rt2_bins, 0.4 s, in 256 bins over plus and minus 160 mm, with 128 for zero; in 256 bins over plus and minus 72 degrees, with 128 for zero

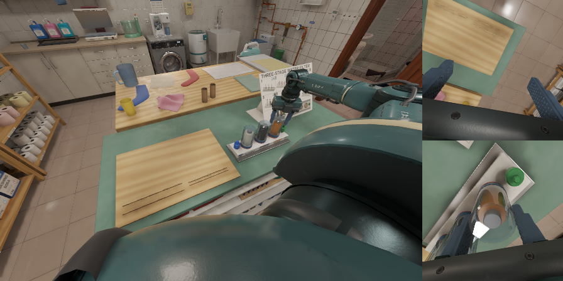R 368 -634 130, -1 1 -100, -71 -70 0, 57. L 415 28 570, 0 0 -100, 0 100 0, 110. Base. Head -34 46. Camera 95 -46 568, 58 -39 -72, -57 -82 0

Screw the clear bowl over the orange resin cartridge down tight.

0 128 128 128 128 128 45 136 128 128 128 128 128 128 0 128 128 128 128 128
